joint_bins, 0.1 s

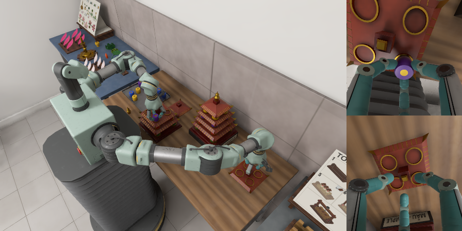R joints 88 53 -104 49 -108 92 13, 558 -543 87, 0 0 -100, -70 71 0, 45, tips 0 -31 146, 27 15 146, -26 15 146. L joints 88 15 -89 119 -128 112 21, 369 6 157, 1 0 -100, 69 -72 1, 30, tips 0 23 145, 20 -11 146, -20 -11 145. Torso joints 354. Base. Camera -65 -787 1118, 39 56 -73, 78 -63 -6

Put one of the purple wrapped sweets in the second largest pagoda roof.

128 128 128 128 128 128 128 81 128 128 128 128 128 128 128 128 128 128 128 128 128 128 128 128 27 128 128 128 128 128 128 128 128 128 128 128 128 128
